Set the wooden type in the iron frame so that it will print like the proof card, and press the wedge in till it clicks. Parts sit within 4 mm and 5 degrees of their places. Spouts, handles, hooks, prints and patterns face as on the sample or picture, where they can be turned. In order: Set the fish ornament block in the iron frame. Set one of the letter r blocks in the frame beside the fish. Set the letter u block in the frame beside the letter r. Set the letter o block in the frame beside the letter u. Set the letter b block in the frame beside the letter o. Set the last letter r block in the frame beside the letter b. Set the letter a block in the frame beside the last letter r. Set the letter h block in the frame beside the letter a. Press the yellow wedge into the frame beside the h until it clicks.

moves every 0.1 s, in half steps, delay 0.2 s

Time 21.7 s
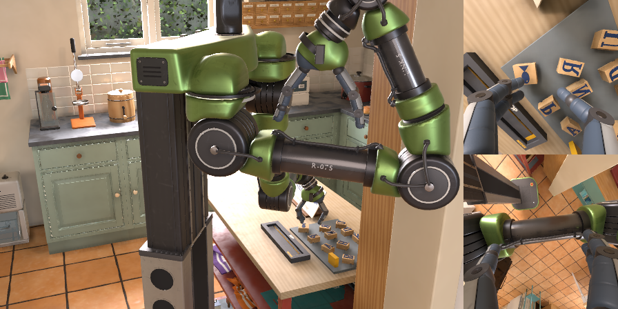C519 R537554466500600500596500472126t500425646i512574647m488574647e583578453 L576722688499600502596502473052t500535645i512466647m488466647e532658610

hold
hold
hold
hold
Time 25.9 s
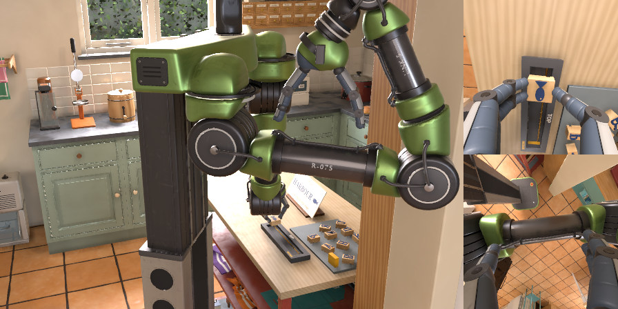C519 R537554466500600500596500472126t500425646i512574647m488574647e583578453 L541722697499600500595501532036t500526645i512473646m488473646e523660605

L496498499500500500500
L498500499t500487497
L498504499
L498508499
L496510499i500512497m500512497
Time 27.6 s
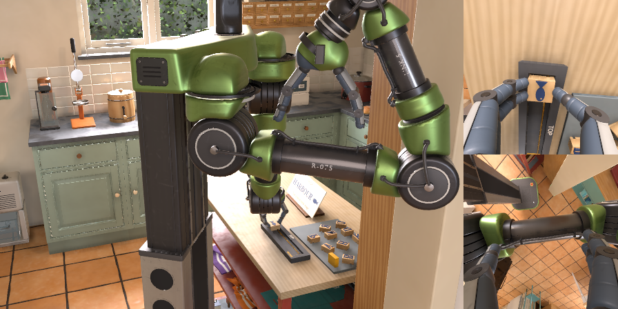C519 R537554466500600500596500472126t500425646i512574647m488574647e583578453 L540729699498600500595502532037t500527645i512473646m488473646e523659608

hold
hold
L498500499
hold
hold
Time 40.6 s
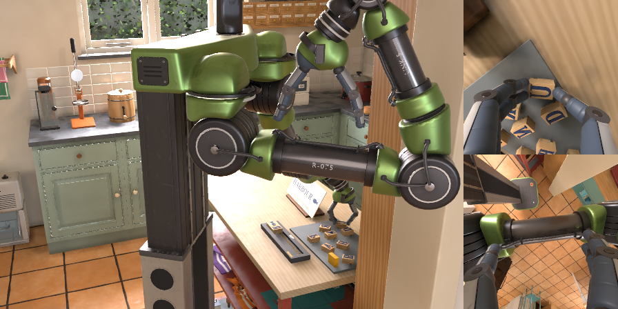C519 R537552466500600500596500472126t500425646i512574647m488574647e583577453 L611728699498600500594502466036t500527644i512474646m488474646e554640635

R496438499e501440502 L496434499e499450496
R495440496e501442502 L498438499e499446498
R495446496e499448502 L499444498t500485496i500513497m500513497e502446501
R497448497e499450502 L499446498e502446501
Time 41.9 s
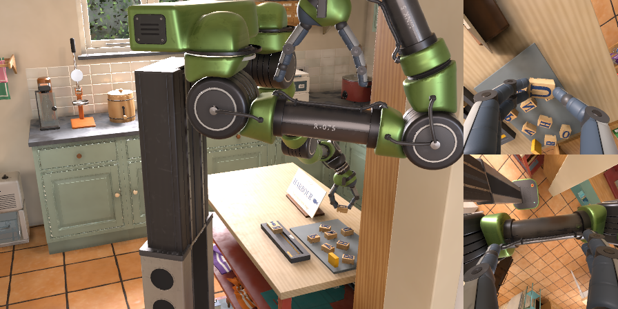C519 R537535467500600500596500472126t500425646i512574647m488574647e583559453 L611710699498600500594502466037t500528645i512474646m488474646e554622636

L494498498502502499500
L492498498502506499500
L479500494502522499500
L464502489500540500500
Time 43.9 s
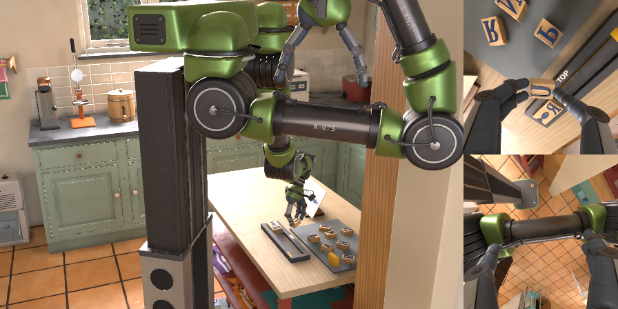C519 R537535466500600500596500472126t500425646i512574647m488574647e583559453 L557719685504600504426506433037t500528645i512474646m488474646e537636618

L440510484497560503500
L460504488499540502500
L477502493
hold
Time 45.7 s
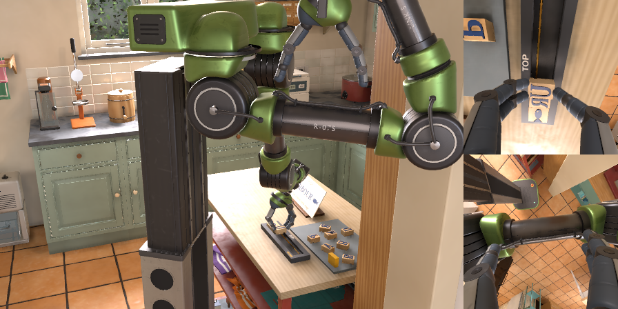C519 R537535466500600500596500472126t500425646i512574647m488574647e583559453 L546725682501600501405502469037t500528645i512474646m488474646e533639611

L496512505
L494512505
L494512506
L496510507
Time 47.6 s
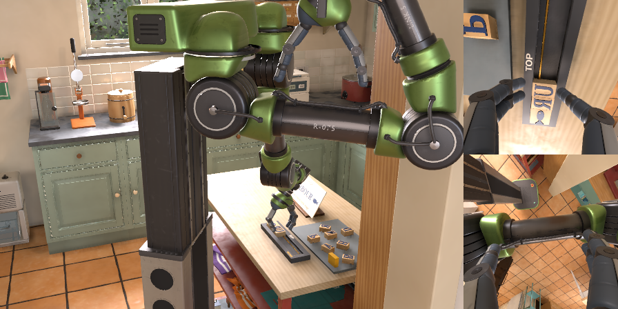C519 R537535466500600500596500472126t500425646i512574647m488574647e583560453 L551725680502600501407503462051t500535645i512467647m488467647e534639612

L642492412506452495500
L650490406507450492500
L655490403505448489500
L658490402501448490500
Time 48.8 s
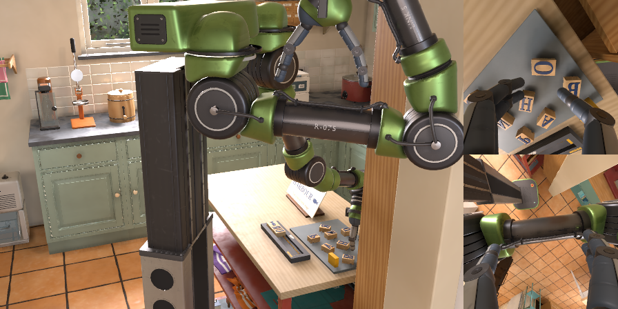C519 R537535466500600500596500472126t500425646i512574647m488574647e583559453 L614723643500600503457503410051t500535645i512466647m488467647e557634609

hold
L501498496
hold
hold
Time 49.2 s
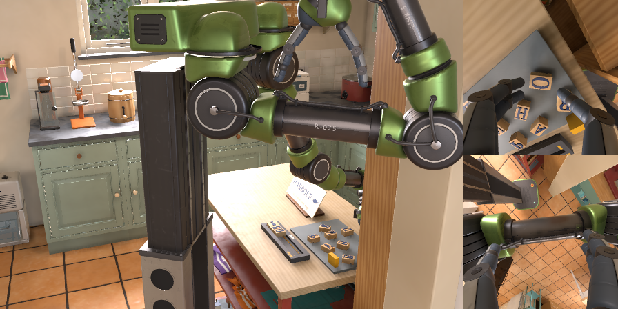C519 R537535466500600500596500472126t500425646i512574647m488574647e583559453 L617722641500600502461502408051t500535645i512466647m488467647e559633610

hold
hold
hold
L498506499
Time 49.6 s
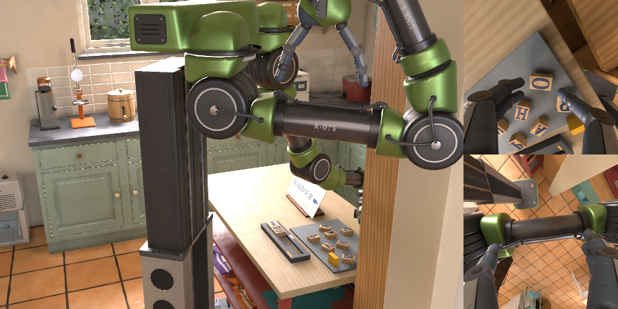C519 R537535466500600500596500472126t500425646i512574647m488574647e583559453 L617722641500600502461502408051t500535645i512466647m488467647e559632610

L498514499501500498500
L500524500501502498500
L500528500t500496500i500504500m500504500
L500528500i500505500m500505500
L498522499t500496500
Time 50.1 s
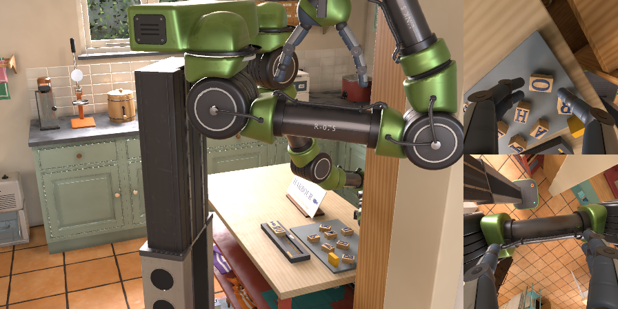C519 R537535466500600500596500472126t500425646i512574647m488574647e583559453 L617725642501600502460502408051t500535645i512466647m488467647e561631611

L498514499t500496500i500505500m500505500
Lt500496500i500504500m500504500
Lt500496500
Lt500493499i500505499m500505499
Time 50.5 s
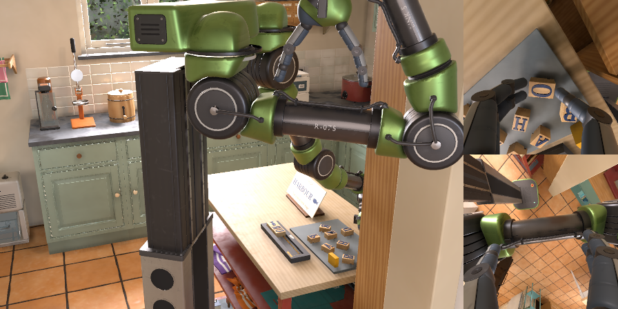C519 R537535466500600500596500472126t500425646i512574647m488574647e583559453 L618729642501600502460502408041t500530645i512472647m488472647e563630613

L497494497t500484495i500512496m500513496
L496486499500498500500t500477492i500518494m500518494
L489472503500492500500t500480493i500516495m500516495
L476462509500480500500t500481494i500516496m500516496
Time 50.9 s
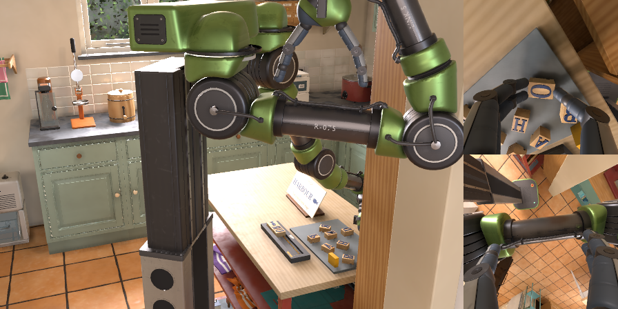C519 R537535466500600500596500472126t500425646i512574647m488574647e583559453 L617729642501600502460502408037t500527645i512473646m488474646e562630612

L454460520500462500500t500483495
L431466529500442500500i500515496m500515496
L408476541500422500500t500484495
L393486549500406500500i500514496m500514496
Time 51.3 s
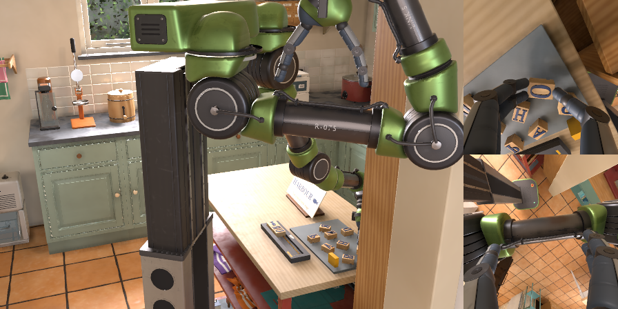C519 R537535466500600500596500472126t500425646i512574647m488574647e583559453 L614724644501600502471502404036t500527644i512474646m488474646e554635609

L386492553500396500500t500485496
L381496554500392500500i500513497
L381498554500390500500
L381498554500388500500m500513497
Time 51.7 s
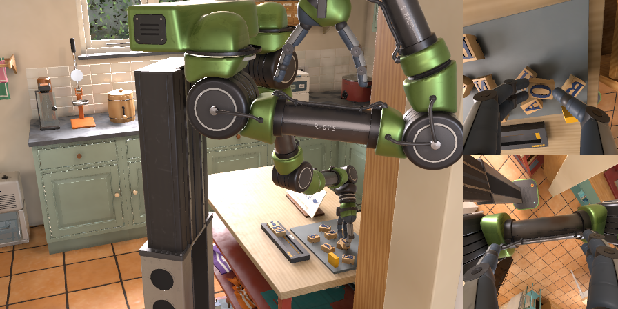C519 R537535466500600500596500472126t500425646i512574647m488574647e583559453 L598722651499600502520502402036t500527645i512474646m488474646e539640604

L381498554502388501500
L379498553502386501500
L379498553502386501500
L379498555500386500500
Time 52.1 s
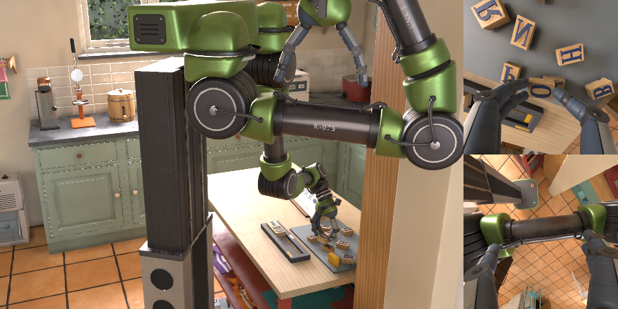C519 R537535466500600500596500472126t500425646i512574647m488574647e583559453 L580722660498600501572502430036t500527645i512474646m488474646e529643597

L381498554500386500500t500486496
L386498553502390501500
L398500546502402501500i500512497
L415500539502418501500m500512497
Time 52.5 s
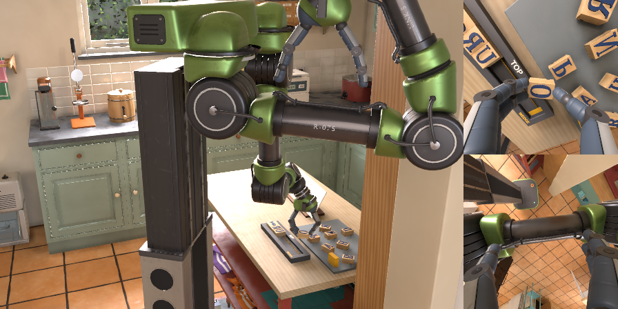C519 R537535466500600500596500472126t500425646i512574647m488574647e583559453 L562722668498600500599502485036t500527645i512474646m488474646e525643590

L439500527502444501500t500487497
L461500517502464501500
hold
hold
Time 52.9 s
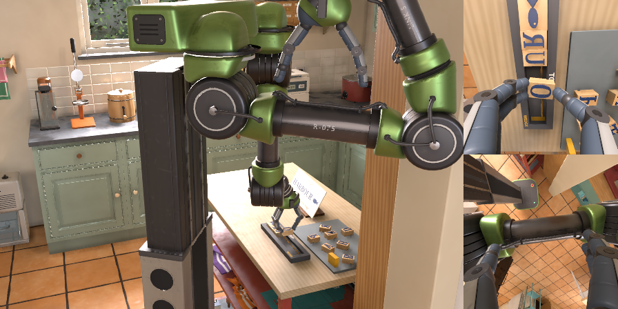C519 R537535466500600500596500472126t500425646i512574647m488574647e583560453 L549722674498600499596502527037t500527645i512474646m488474646e524644587

hold
hold
hold
L496504501
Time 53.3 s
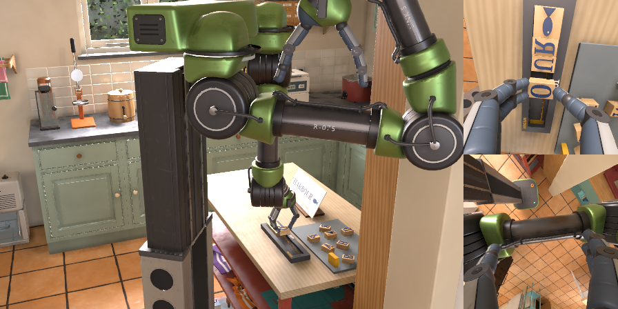C519 R537535466500600500596500472126t500425646i512574647m488574647e583560453 L548722675498600499595502532037t500528645i512474646m488474646e523644587

L496508501
L496512501
L498512501
L498514499
L498514499
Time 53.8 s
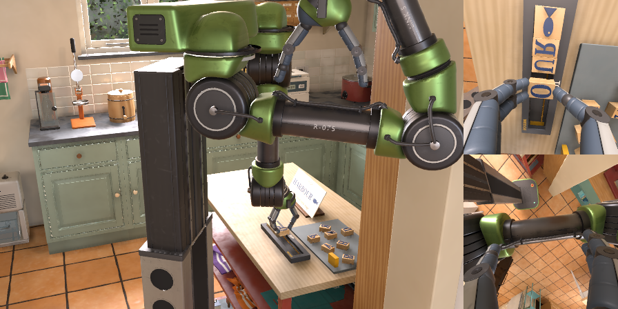C519 R537535466500600500596500472126t500425646i512574647m488574647e583560453 L547723675498600500595502532037t500528645i512474646m488474646e524643588

L498514501
L497514503
L494514505
L494514505
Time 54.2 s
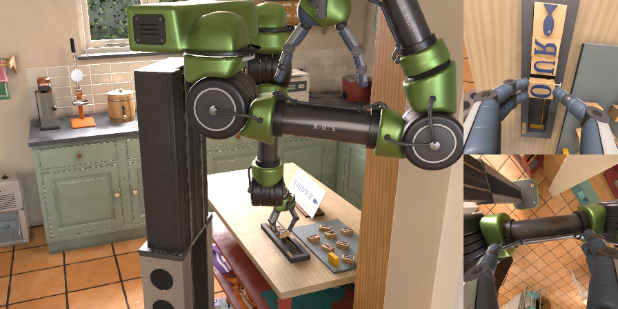C519 R537535466500600500596500472126t500425646i512574647m488574647e583560453 L547725676498600499595502532037t500528645i512474646m488474646e524643589

L496514507
L496512507
L496510507
Lt500487496i500510497m500511497
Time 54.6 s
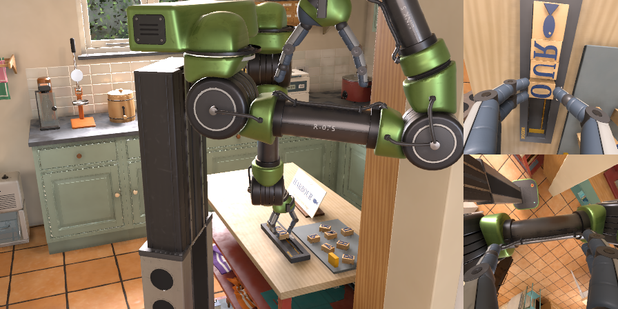C519 R537535466500600500596500472126t500425646i512574647m488574647e583560453 L547728676498600499595502532037t500528645i512474646m488474646e524643590

hold
hold
Lt500488497i500510498m500510498
L498500501t500494499i500505499m500505499
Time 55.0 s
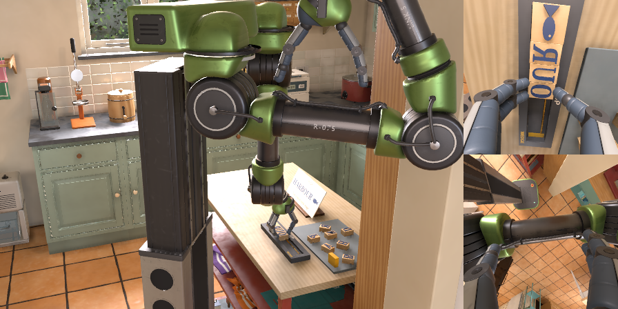C519 R537535466500600500596500472126t500425646i512574647m488574647e583560453 L547729677498600499595502532037t500528645i512474646m488474646e524643591

L497500503t500501500i500500501m500499500
Lt500502500i500498500m500498500
L498496501t500503500i500497500m500497500
L498488499500502500500t500503500i500496499m500496500
L501478496t500504500i500495500m500495500
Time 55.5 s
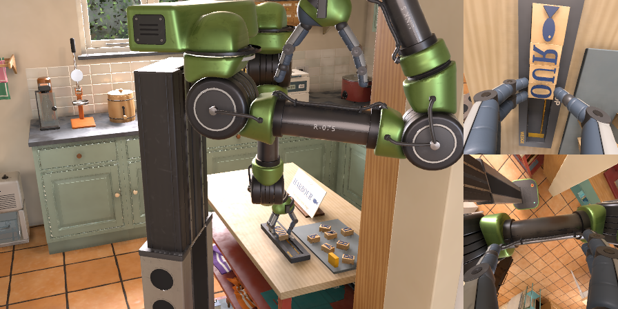C519 R537535466500600500596500472126t500425646i512574647m488574647e583560453 L547729677498600499595502532041t500530645i512472647m488472647e524643592

L513474485500506500500
L530476471500510500500t500501500i500499500m500499500
L558482447500518500500
L585486426500528500500
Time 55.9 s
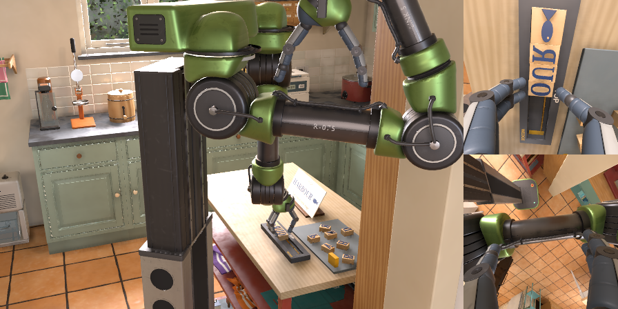C519 R537535466500600500596500472126t500425646i512574647m488574647e583560453 L549726676498600500596502529049t500534645i512468647m488468647e524643589

L613488403498538499500
L632490390498546499500
L641488382499552498500
L644484379499554498500
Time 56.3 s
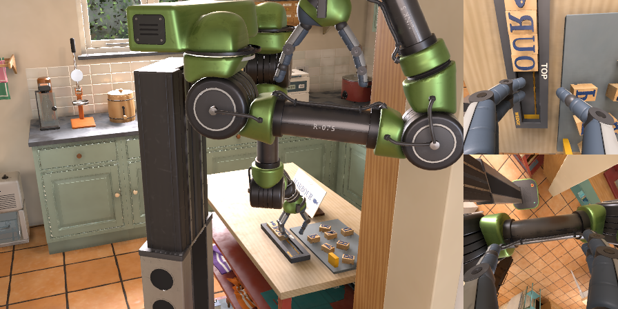C519 R537535466500600500596500472126t500425646i512574647m488574647e583560453 L561724666497600500599503516048t500533645i512468646m488468647e523644582

L644484377499554498500
L641484382499552498500
L624488394499544498500
L604492413499536498500
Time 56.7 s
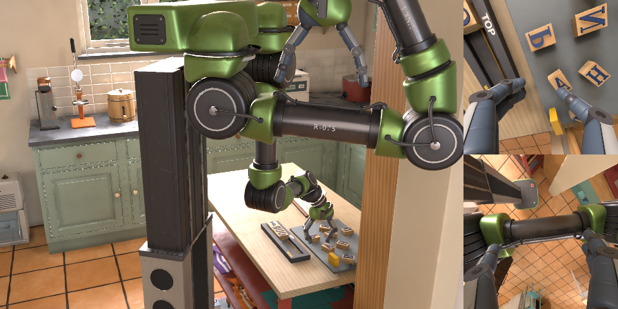C519 R537535466500600500596500472126t500425646i512574647m488574647e583559453 L584722647497600501599503487048t500533645i512468646m488468647e521643581

L573496439499526498500
L545498462
L521498479
L509498490
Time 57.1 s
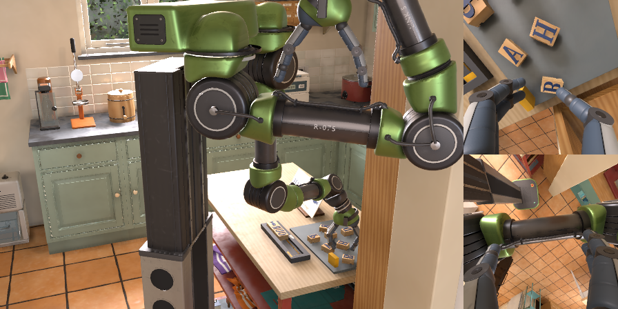C519 R537535466500600500596500472126t500425646i512574647m488574647e583559453 L600721634497600501595503468048t500533645i512468646m488468647e522644583

hold
hold
hold
hold
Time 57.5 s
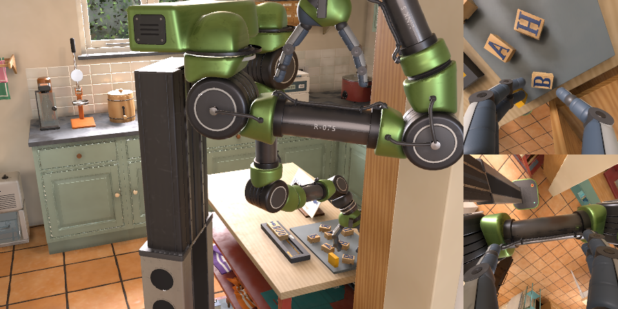C519 R537535466500600500596500472126t500425646i512574647m488574647e583559453 L602721632498600501594502467048t500533645i512468646m488468647e523644583

hold
L498498501
hold
L498498501
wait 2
L499510502500502500500t500502500i500498500m500498500
L499520502
L499532502
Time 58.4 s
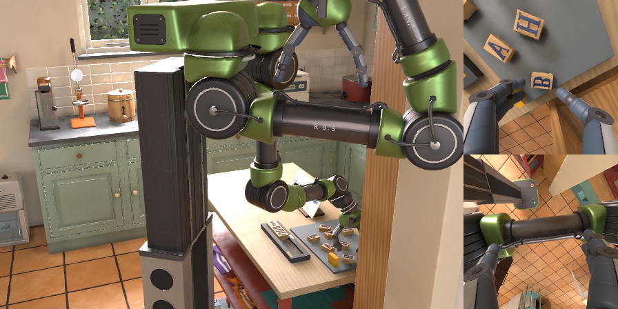C519 R537535466500600500596500472126t500425646i512574647m488574647e583559453 L602721633498600501594502467048t500534645i512468646m488468647e523644583

L499538502t500496500i500504500m500505500
L499536502m500505500
L498528499m500505500
L498518499t500496500i500505500m500505500
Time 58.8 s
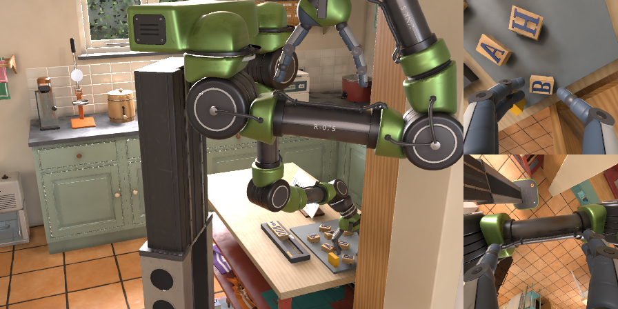C519 R537535466500600500596500472126t500425646i512574647m488574647e583559453 L602727633498600501594502466046t500532645i512469646m488470647e524644585

L498510499t500496500
Lt500498500i500502500m500502500
Lt500488497i500509498m500510497
L498494499t500478492i500517495m500518494
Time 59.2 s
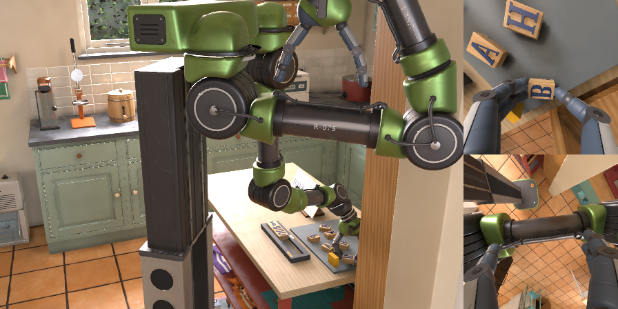C519 R537535466500600500596500472126t500425646i512574647m488574647e583559453 L602729633498600501594502466039t500529645i512472647m488473647e525644585

L498484499t500476491i500519494m500519494
L496466501t500478493i500518495
L490448505500498500500t500481494i500517495m500518495
L472442517500492500500i500516495m500517495
L451446531500484500500t500482495i500515496m500516496
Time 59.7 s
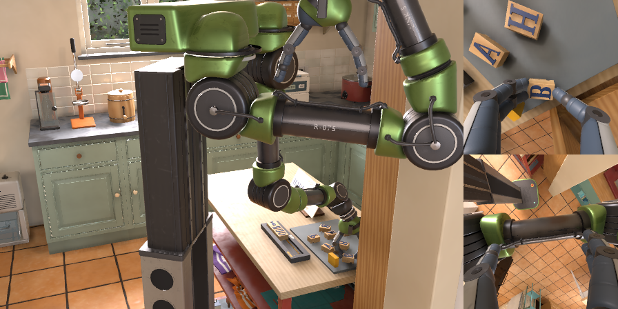C519 R537535466500600500596500472126t500425646i512574647m488574647e583559453 L602726633498600501594502466036t500527644i512473646m488474646e524644584

L422464549500474500500t500483495
L400482568500466500500
L382502577500458500500t500484495i500514496m500515496
L374514585502454501500
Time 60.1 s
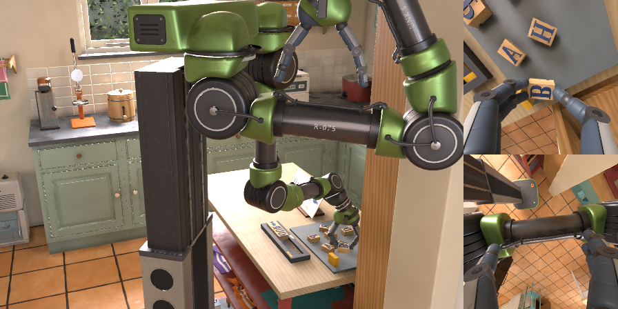C519 R537535466500600500596500472126t500425646i512574647m488574647e583559453 L592719640498600500597502477036t500527644i512473646m488474646e520643581

L369518588501452502500t500484496
L368516589501450502500
L369510588501452502500
L374506585502452501500
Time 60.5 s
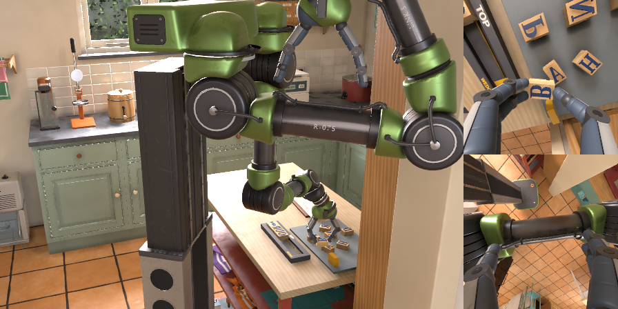C519 R537535466500600500596500472126t500425646i512574647m488574647e583559453 L575721651498600500600502498036t500527644i512473646m488474646e520643578

L387504576502458501500
L405502563500466500500t500485496i500513497m500513497
L432500544499476502500i500512497
L456500528t500486496
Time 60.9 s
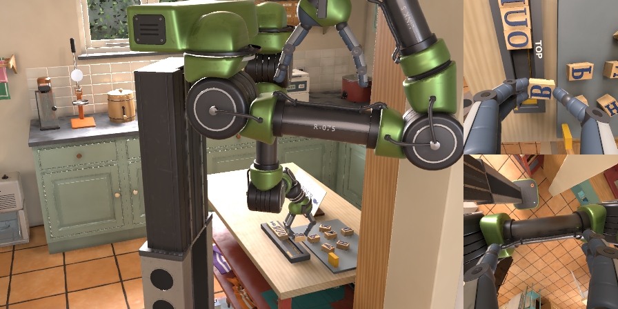C519 R537535466500600500596500472126t500425646i512574647m488574647e583559453 L557722664498600500597502523036t500527645i512474646m488474646e522643580

L477500514501492502500
hold
hold
hold
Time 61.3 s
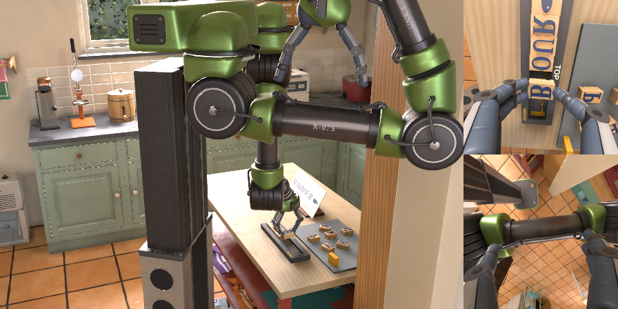C519 R537535466500600500596500472126t500425646i512574647m488574647e583560453 L550722669498600499595502531036t500527645i512473646m488474647e523644581

hold
hold
L496504501
L496508501500502500500
L496512501
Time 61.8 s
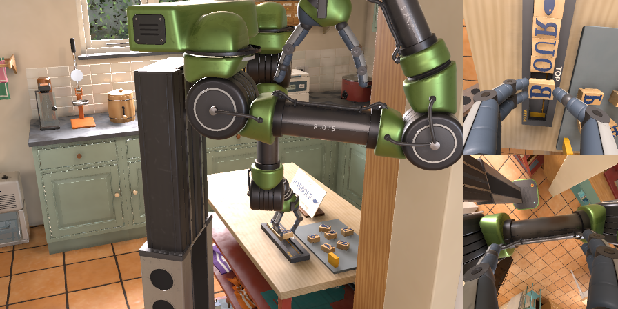C519 R537535466500600500596500472126t500425646i512574647m488574647e583560453 L550722669497600500595503531036t500527645i512473646m488474647e523644581

L496514501501502498500
L496514499
L496514499
L498514501
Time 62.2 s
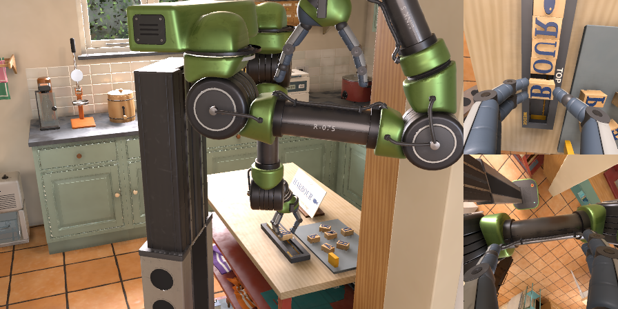C519 R537535466500600500596500472126t500425646i512574647m488574647e583560453 L550724669498600500595502530036t500527645i512473646m488474647e523644582

L497514503
L496514505
L496514507
L496512507
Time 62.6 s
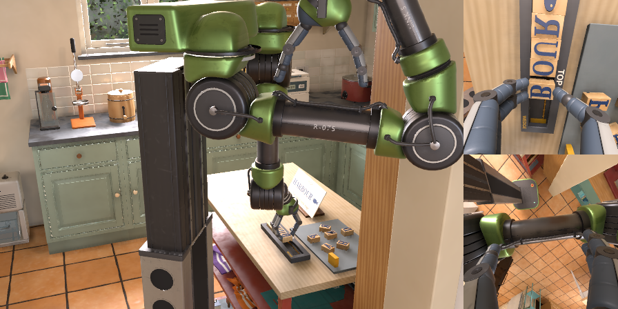C519 R537535466500600500596500472126t500425646i512574647m488574647e583560453 L549727669498600500595502530036t500527645i512473646m488474647e523644583

L496512507
L496508507
hold
hold
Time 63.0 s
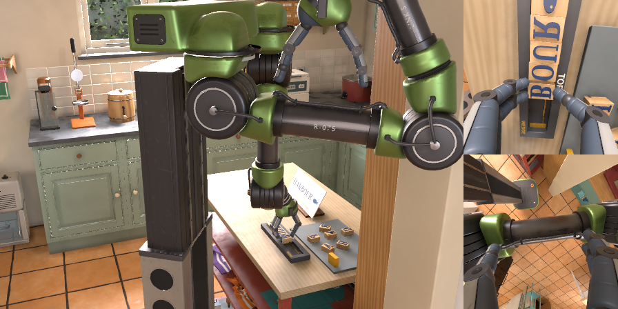C519 R537535466500600500596500472126t500425646i512574647m488574647e583560453 L549729671498600500595502530036t500527645i512474646m488474647e523644585

hold
L498500501t500488497i500510498m500511497
L498500501498500499500t500495499i500505499m500505499
Lt500501500i500499500m500499500
L498496501t500502500i500498500m500498500
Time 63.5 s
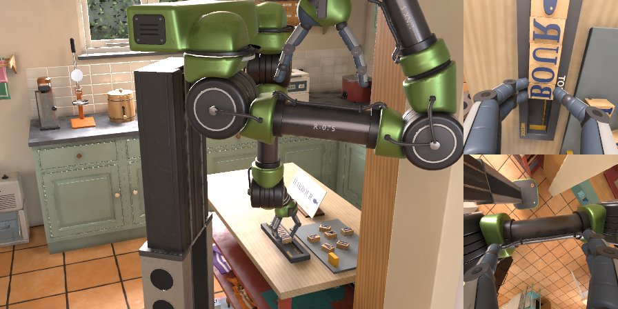C519 R537535466500600500596500472126t500425646i512574647m488574647e583560453 L549729671498600500595502530037t500528645i512473646m488474647e523644585

L498488501t500502500i500497500m500497500
L502478501500502500500t500503500i500496500m500496500
L513474506500508500500t500504500i500496500m500495500
L530476511500518500500t500504500i500496500m500495500
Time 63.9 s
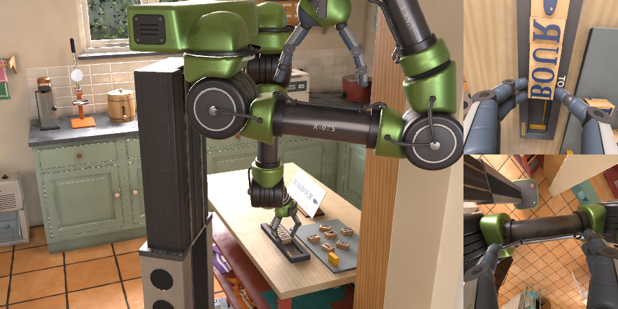C519 R537535466500600500596500472126t500425646i512574647m488574647e583560453 L549728671498600499595502530043t500531645i512470646m488471647e523644586

L559480526500534500500
L586486541500550500500t500502501i500498500
L613490555500562500500
L631490563501570498500
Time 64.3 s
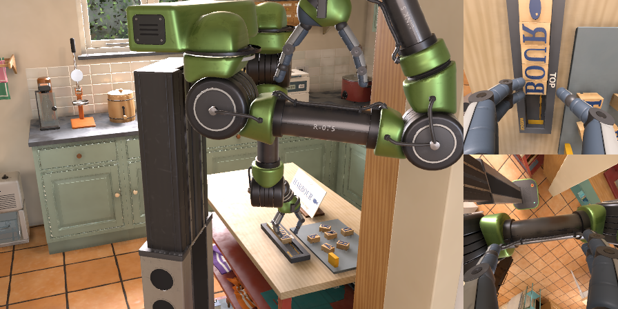C519 R537535466500600500596500472126t500425646i512574647m488574647e583560453 L556725674498600499599502516050t500534645i512467646m488467647e525643591

L640490568501572498500
L639488565499570498500
L625488557499560498500
L603488546499550498500
